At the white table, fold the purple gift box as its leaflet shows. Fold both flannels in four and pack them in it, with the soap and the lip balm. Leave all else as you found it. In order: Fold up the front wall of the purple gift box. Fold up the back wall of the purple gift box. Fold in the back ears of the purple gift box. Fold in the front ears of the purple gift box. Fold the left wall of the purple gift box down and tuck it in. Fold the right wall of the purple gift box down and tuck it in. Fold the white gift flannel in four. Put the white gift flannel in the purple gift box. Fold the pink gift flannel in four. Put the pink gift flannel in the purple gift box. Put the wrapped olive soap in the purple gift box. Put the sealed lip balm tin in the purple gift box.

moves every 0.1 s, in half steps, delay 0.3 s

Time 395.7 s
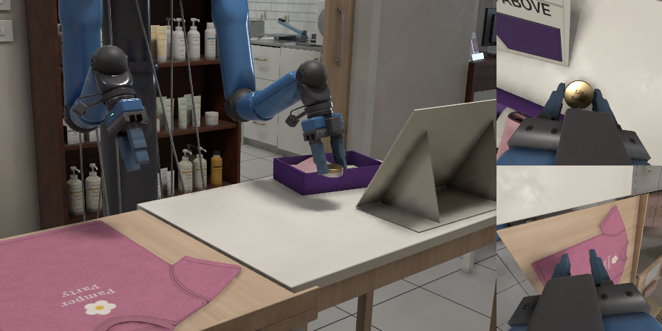C515 R447593568530586460552450431038e398582654 L555607617524594475422503437053e500580692

L521498548503500496500
L521498543
L522500541504500498500
L525502539503498496500
L528502540503498496500
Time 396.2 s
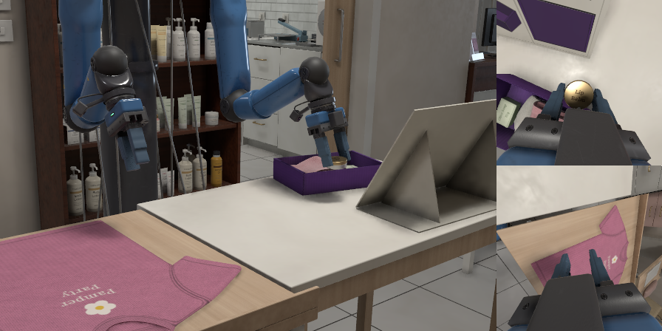C515 R447593568530586460552450431038e398582654 L560606631527594477423506437053e496582700

L528504540503500496500
L529504542503500496500
L531504541503500496500
L531504541503500496500
L530506539503500496500
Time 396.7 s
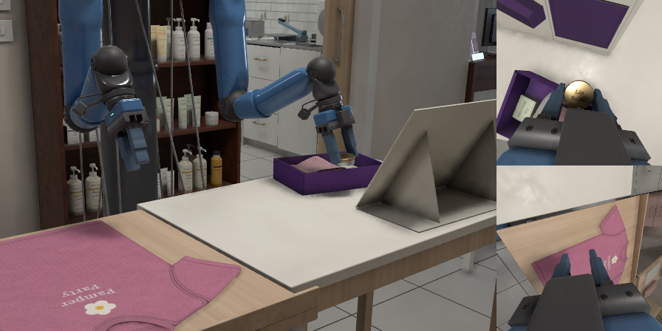C515 R447593568530586460552450431038e398582654 L567607643529593479423510437053e495582703

L529506537503500496500
L528506535503500496500
L527504534503500496500
L526504532
L525504528504500498500
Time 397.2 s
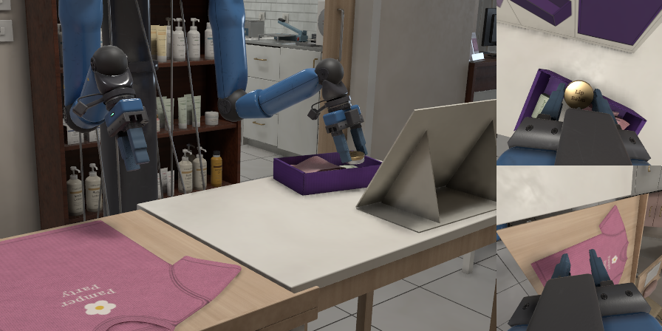C515 R447593568530586460552450431038e398582654 L576608654532593481424513437053e494582705

L522504523
L518504520501500497500
L516502515501500497500
L511502510
hold
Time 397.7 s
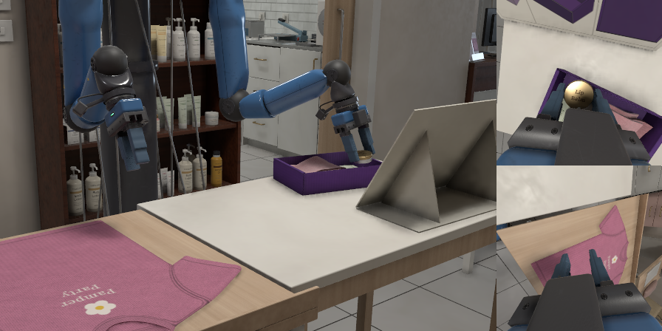C515 R447593568530586460552450431038e398582654 L582610662533593483424516438053e495582705

L501500502
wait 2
L500502500
L500506500
L500510500
L500512500
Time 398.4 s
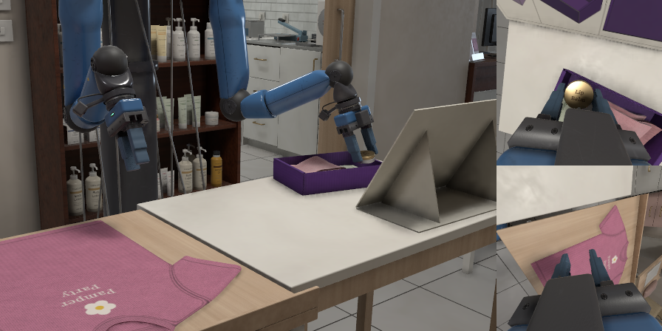C515 R447593568530586460552450431038e398582654 L584610664534593484424517438053e496582705

L498510501
L498510501
L500510500
L500510500
L498512501
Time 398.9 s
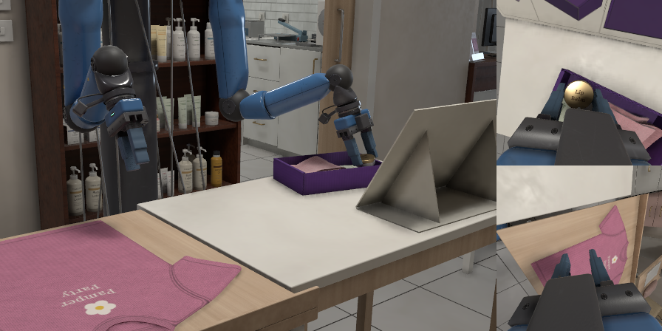C515 R447593568530586460552450431038e398582654 L584613664534593484424517438053e495582705

L498512501
L500510500
L501510502
L501510502
L500510500
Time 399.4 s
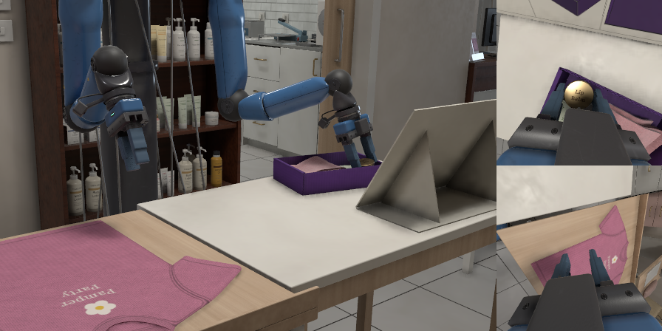C515 R447593568530586460552450431038e398582654 L584616664534593484424517438053e494582706

L500510500
L498510501
L498510501
L500510500
L500510500
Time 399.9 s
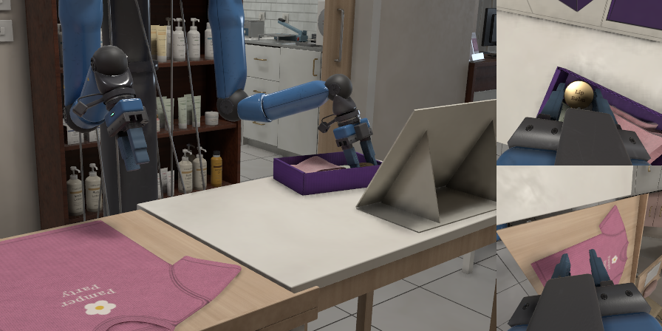C515 R447593568530586460552450431038e398582654 L584619664534593484424517438053e494582706

L500508500
L500506500
L500508500
L500510500
L500510500
